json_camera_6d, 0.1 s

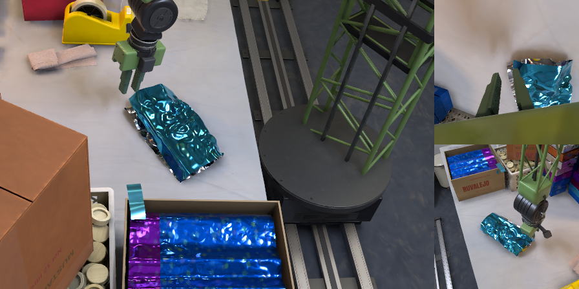R -216 -130 1443, -32 70 64, 76 -21 61, 24. Base. Camera 1821, 13 -66 -74
{"arm": {"position": [-0.216, -0.130, 1.443], "rotation": [-0.568, -0.678, 0.466, 0.760, -0.215, 0.614], "gripper": 0.024}, "base": [0.000, 0.000, 0.000]}

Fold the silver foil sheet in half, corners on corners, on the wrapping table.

{"arm": {"position": [-0.231, -0.118, 1.453], "rotation": [-0.571, -0.675, 0.468, 0.779, -0.265, 0.568], "gripper": 0.024}, "base": [0.000, 0.000, 0.000]}
